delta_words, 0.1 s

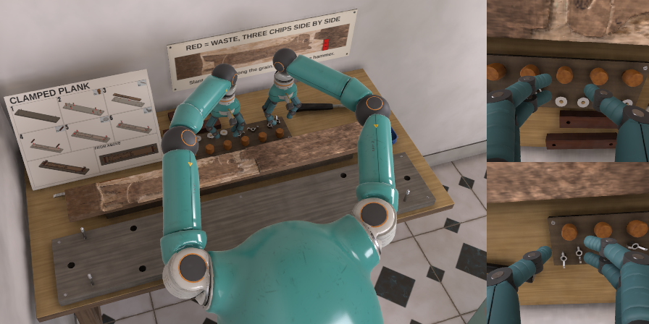R 127 1301 1276, 1 100 1, -96 1 -30, 40, tips 0 -29 145, 12 28 147, -12 28 147. L -51 1310 1215, 0 100 -1, -95 -1 -30, 40, tips 0 29 145, 12 -28 147, -12 -28 147. Base. Camera 1376, 0 77 64, 100 0 0

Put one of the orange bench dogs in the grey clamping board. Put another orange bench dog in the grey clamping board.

R right 0 tipaway 0 open 1t500500500i500501500m500501500 L left 1 up 1 away 1 tipaway 0 open 1t500500500i500500500m500500500 B500500500
